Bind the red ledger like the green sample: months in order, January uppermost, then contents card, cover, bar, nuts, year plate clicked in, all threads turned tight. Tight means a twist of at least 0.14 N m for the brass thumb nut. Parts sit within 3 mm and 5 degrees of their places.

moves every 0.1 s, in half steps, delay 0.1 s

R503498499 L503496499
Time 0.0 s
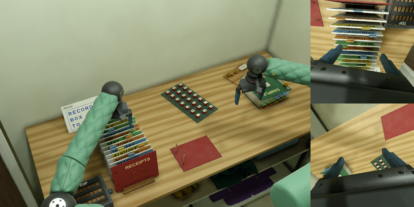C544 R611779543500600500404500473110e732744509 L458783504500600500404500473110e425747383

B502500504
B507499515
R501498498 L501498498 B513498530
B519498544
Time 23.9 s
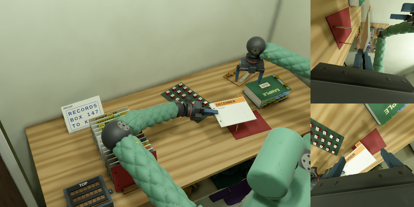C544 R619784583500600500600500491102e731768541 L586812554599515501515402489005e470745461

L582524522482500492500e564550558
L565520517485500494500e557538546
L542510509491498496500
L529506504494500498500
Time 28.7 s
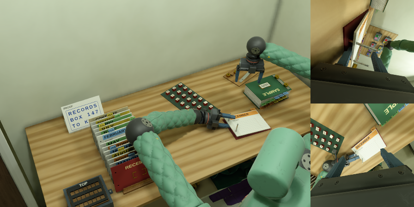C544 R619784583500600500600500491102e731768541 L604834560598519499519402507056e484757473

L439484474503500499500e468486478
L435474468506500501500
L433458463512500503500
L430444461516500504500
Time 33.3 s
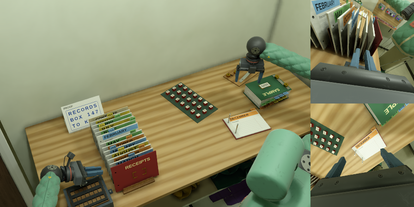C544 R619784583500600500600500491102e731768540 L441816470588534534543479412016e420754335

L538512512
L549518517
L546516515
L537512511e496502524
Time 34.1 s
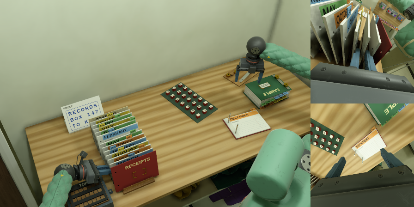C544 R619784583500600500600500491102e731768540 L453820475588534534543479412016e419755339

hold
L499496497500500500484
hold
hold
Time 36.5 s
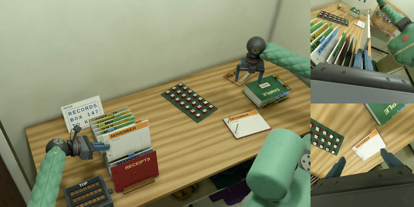C544 R619784583500600500600500491102e731768540 L451780482588534535543479412005e422738339

L556466532487500495500
L578490537482500492500e501474564
L595502543478500491500e503470575
L600502547478500491500e505472580
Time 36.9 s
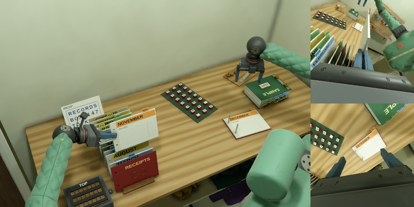C544 R619784583500600500600500491102e731768540 L463774489589534531542468415005e423732349

L603506548476500490500e506478587
L600506545476500490500e508482588
L600510545478502491500e510484593
L598514546477502492500e511488596
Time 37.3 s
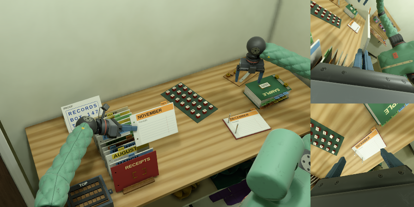C544 R619784583500600500600500491102e731768540 L485776500591533524539450422005e425726366

L600518547475500492500e514492599
L598520546478500491500e517496598
L597524543478500491500e520502602
L598528546478500491500e523506605
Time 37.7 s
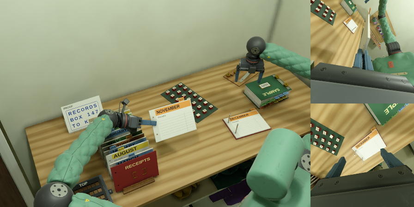C544 R619784583500600500600500491102e731768540 L506781511593531518535435432005e429724385

L596532545478500491500e525512604
L596534545478500491500e527518605
L592534544477500492500e530522604
L595536543477500492500e533526605
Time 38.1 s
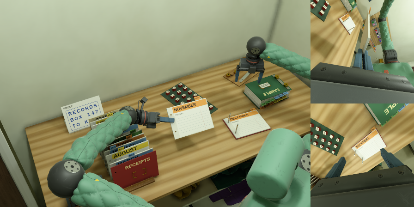C544 R619784583500600500600500491102e731768540 L527788521595528513530423444005e435726405

L593538542480500491500e537532603
L592538544480500491500e541536602
L592538544478500491500e544540601
L592536544478500491500e548542601
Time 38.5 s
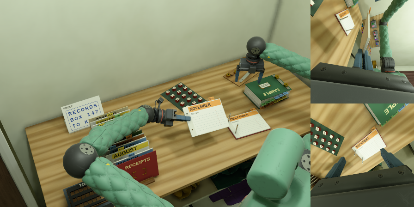C544 R619784583500600500600500491102e731768541 L547797531597525508526413458005e443731425

L594536544478500491500e553548601
L594538544477500492500e557546596
L592538544479500493500e560550593
L594536544480500491500e564552590
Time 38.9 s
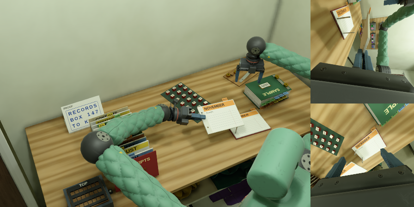C544 R619784583500600500600500491102e731768541 L567806541598520504521406473005e454738444

L594536544478498491500e567556587
L594536544478498491500e572558585
L594536544478500491500
L589532542480500491500
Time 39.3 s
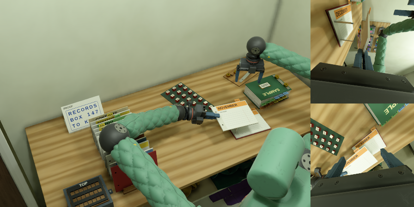C544 R619784583500600500600500491102e731768541 L587814551599515501515402489005e468748460

L576528537481500494500
L556520526487498495500e557538546
L539512516491498496500e544528534
L525506508494500498500
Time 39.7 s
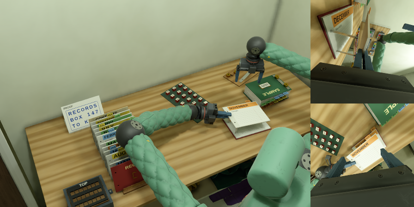C544 R619784583500600500600500491102e731768541 L602820558599511500511401501005e479755469

L511500505
L506500501499500497500
hold
hold
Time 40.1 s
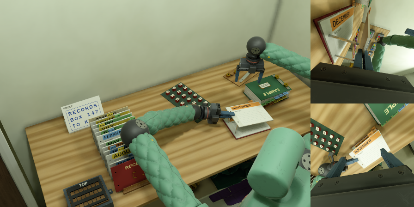C544 R619784583500600500600500491102e731768541 L604822560600510499510401504005e481757471

L501496498
L501496498
hold
hold
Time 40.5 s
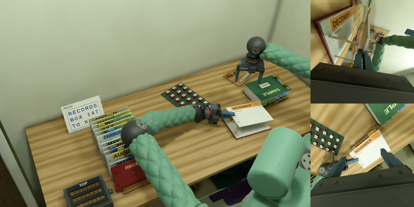C544 R619784583500600500600500491102e731768541 L604822560600510499510401504005e481757471

hold
hold
hold
L499494497
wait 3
L502508496
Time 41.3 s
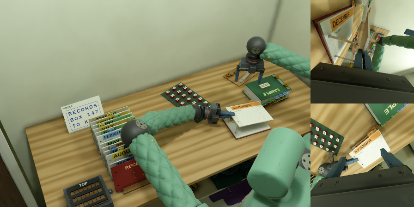C544 R619784583500600500600500491102e731768541 L604821560600510499510401504005e481757471

L502518496
L502518496
L503514499
L501512498
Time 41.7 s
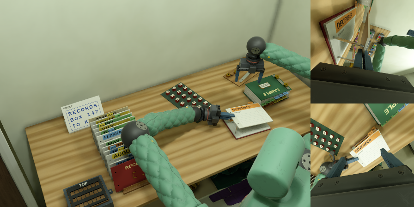C544 R619784583500600500600500491102e731768541 L604825560600510499510401504005e481760471

L502510496
hold
hold
L499496497
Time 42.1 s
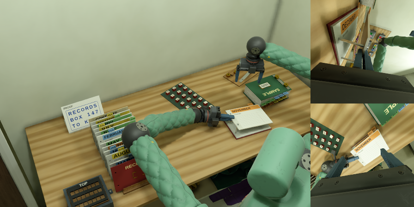C544 R619784583500600500600500491102e731768541 L605827560600510499510401504005e481762472

hold
L499498497500500500500
L499508497498500504500
L499520497497500507500
L499526497497500507500e524502515
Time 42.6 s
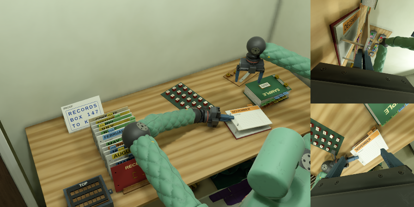C544 R619784583500600500600500491102e731768541 L605830560599513499513401505005e482761472

L497524497499500508540
L498514495499500506540
L500502496499500502540
L499496497500500500537
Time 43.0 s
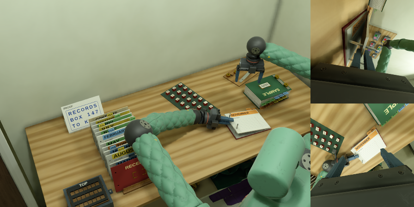C544 R619784583500600500600500491102e731768541 L604834560599517499517402506032e484759473

hold
hold
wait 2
L481496490
L458492480501500498467
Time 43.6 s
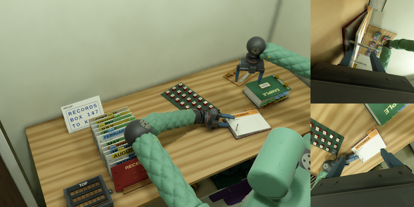C544 R619784583500600500600500491102e731768541 L604834560599517499517402506048e483759472

L437484473503500499500
L432474471506500502500e463480474
L430458470511500505500e460462466
L427442467516500504500e453454456
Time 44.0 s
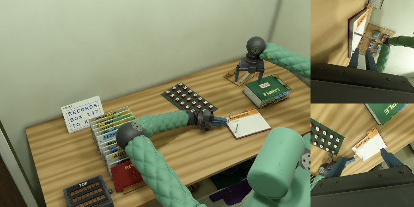C544 R619784583500600500600500491102e731768541 L591830555598517500517402503015e473753465

L419436461519502506500e448450448
L415438460519502506500e448452443
L413442459520502504500e451458442
L411442460522502505500e450460438
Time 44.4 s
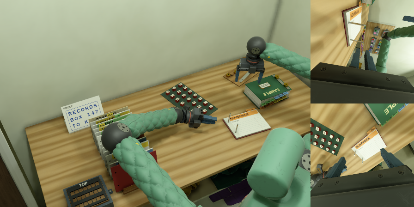C544 R619784583500600500600500491102e731768541 L574818547598521502522403490015e460741451

L411446460521502507500e453464437
L409446459521500507500e455464433
L410450457521502507500e457470432
L408450456521502507500e458474430
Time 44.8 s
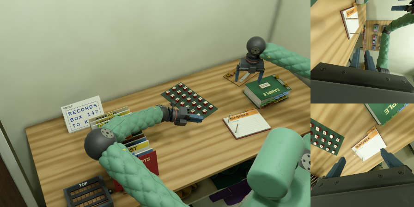C544 R619784583500600500600500491102e731768541 L555807539597525506526407475015e449732434

L406452456521502507500e461478429
L407454458522502505500e463482430
L403456457524500506500e464484426
L403456457523500508500e468486428
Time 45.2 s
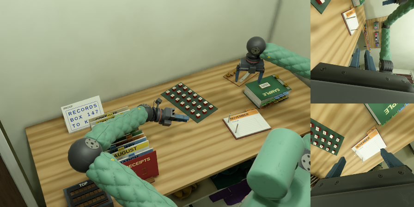C544 R619784583500600500600500491102e731768541 L535797531595528509530413460015e440726416

L406458456521502507500e470494428
L403460457523502508500e470498428
L403464457524502506500e473502432
L402466454524502506500e475504431
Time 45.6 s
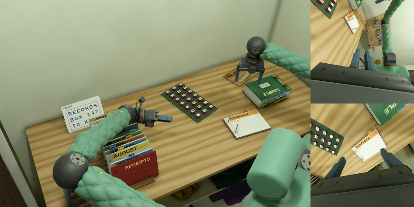C544 R619784583500600500600500491102e731768540 L514789522594532514534423446015e433724398

L400468453523500508500e476508429
L400470455523500508500e477512432
L401474456523502508500e480516439
L398480454523502508500e480522439
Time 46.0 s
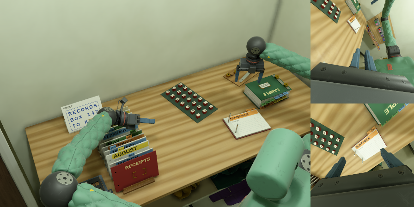C544 R619783583500600500600500491102e731768540 L493783513592533519537435434015e428725380

L398482454523500508500e482524440
L400488455524500506500e483526447
L400494453524502506500e485530453
L398502454523502508500e485536454
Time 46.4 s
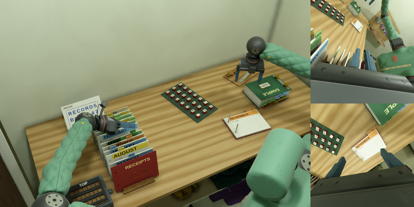C544 R619784583500600500600500491102e731768540 L472781504591534525540449424015e424729366

L400512455523502508500e486540461
L401522456523500508500e486542466
L408538456521500507500e487546475
L413552459521500507500e486550481
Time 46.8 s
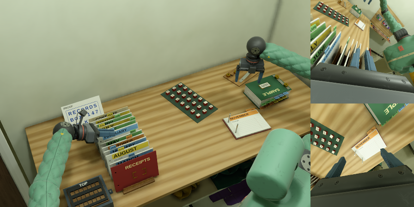C544 R619784583500600500600500491102e731768540 L450785495589535530542465416015e421737355

L429570468517500505500e487554495
L442584473514500504500e488556503
L460594481510502502500e489554515
L471594486507500503500e490550519
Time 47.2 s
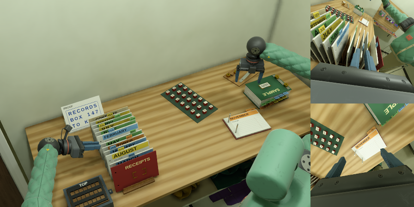C544 R619784583500600500600500491102e731768540 L436801489588534534543476413015e419748352

L485576489504500502500e492538523
L491552492502500501500
L495526496502500501500
L499506497
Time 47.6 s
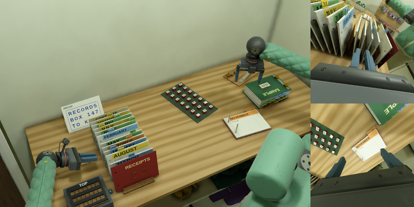C544 R619784583500600500600500491102e731768540 L432815487588533534542479412015e418754353

hold
hold
hold
L519506506
L538512512
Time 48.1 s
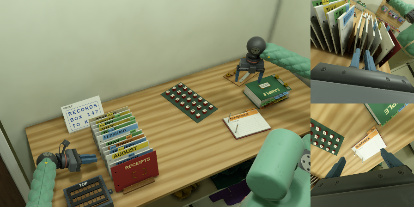C544 R619784583500600500600500491102e731768540 L433816487588533535543479412015e418754354

L548516516
L548514516e499506528
L538512512e500502526
L525506506
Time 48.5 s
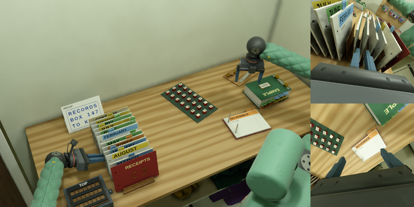C544 R619784583500600500600500491102e731768540 L442819491588533534542479412015e418754356

L513504501
L506500501
L503498499
hold
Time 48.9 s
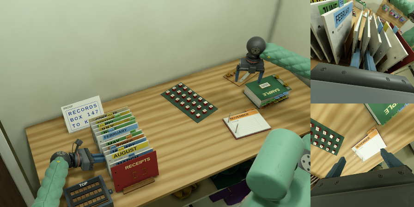C544 R619784583500600500600500491102e731768540 L445821492588533534543479412015e418755357

L500498496500500500485
hold
hold
L501496498
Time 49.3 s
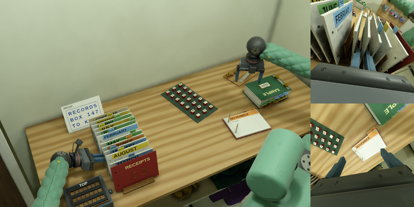C544 R619784583500600500600500491102e731768540 L445821492588533534542479412005e418755357

hold
hold
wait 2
L498474499
L497446503
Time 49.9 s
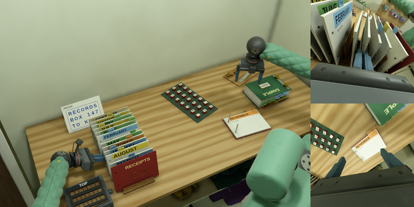C544 R619784583500600500600500491102e731768540 L445819492588534534543479412005e418754357

L495416507e504470510
L493400510e506460516
L491386516e508456517
L491386516e508462517
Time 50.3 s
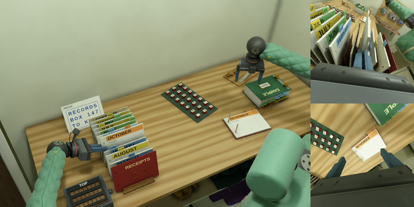C544 R619784583500600500600500491102e732768540 L444799495588534534543479412005e420745356

L491386516e508464517
L496388516e508464521
L510410517497500497500e508470527
L528434521493500495500e508472536
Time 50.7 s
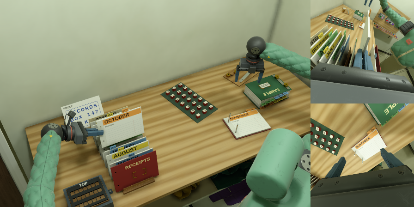C544 R619784583500600500600500491102e731768540 L443778499588534534543478412005e422737358

L557468524487500495500e508478543
L583488529482500492500e509478551
L599502533478500491500e509482556
L604502536478500491500e511480566
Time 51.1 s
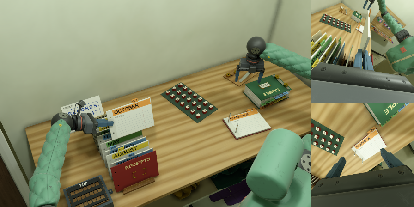C544 R619784583500600500600500491102e731768540 L459774506589534530541465416005e424731365

L607506535478500491500
L605508534477500492500
L604512536476500490500e516488579
L604512536476502490500e519488584
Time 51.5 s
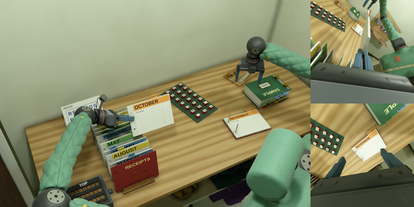C544 R619784583500600500600500491102e731768540 L481777514591533524539449423005e427726378

L606518536478502491500e520494587
L601522534477500492500e521498583
L603526533478500491500e523504588
L601526534478500491500
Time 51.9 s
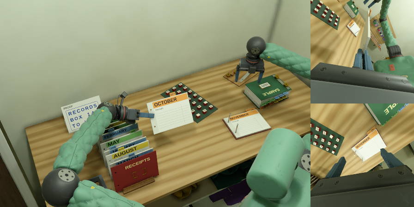C544 R619784583500600500600500491102e731768540 L504782522593531518534434433005e431724394

L601532534478500491500
L601536532477500492500e530518593
L599536533478500491500e535518595
L601534534478500491500
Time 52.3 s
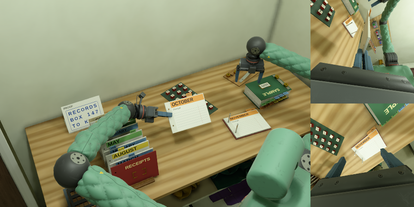C544 R619784583500600500600500491102e731768540 L525790530595528512530422446005e437726411

L599536533478500491500
L599536533478500491500e541532593
L597536533479500493500
L599538533479500493500
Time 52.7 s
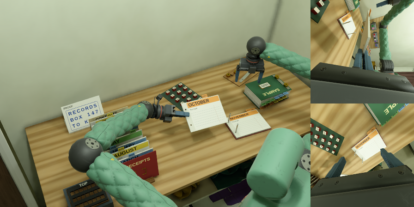C544 R619784583500600500600500491102e731768541 L546798538597524508525412460005e445730429

L599538533478500491500e549544588
L597538533478500491500e556544589
L596534534478500491500e559546586
L599536533478500491500e562552585
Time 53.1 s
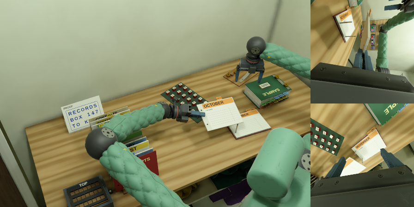C544 R619784583500600500600500491102e731768541 L567807546598519504520405475005e456738446

L598534535480500491500
L601534534479500493500
L598534535477500492500e574556577
L593532533478500491500e574556571
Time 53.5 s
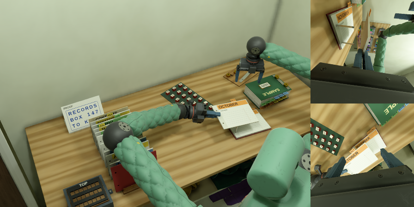C544 R619784583500600500600500491102e731768541 L588815554599515501515402491005e469747461

L582528526482500492500e566550559
L563520520487498495500e553542544
L540510513491498496500
L525504506
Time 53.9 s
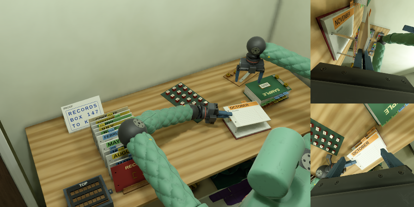C544 R619784583500600500600500491102e731768541 L602820559599511500511401502005e480754470

L514500504497500497500
L509500499
hold
hold
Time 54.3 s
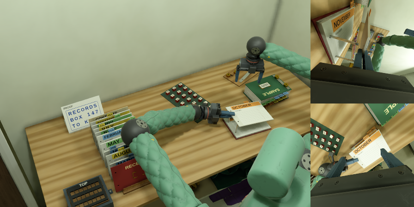C544 R619784583500600500600500491102e731768541 L604821560600510499510401504005e481756471

hold
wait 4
L501508498
L501520498
L502522496
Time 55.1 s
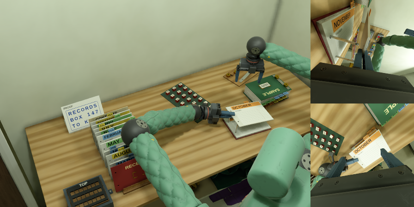C544 R619784583500600500600500491102e731768541 L604823560600510499510401504005e481758471

L501514498
L502510496
L502508496
L502504496
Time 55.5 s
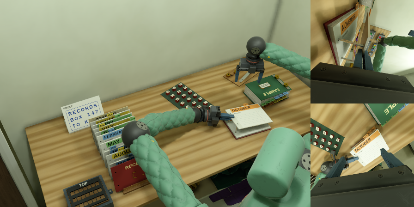C544 R619784583500600500600500491102e731768541 L604827560600510499510401504005e481760472

hold
hold
hold
L499508497499500502500
L499520497498500506500e522502514
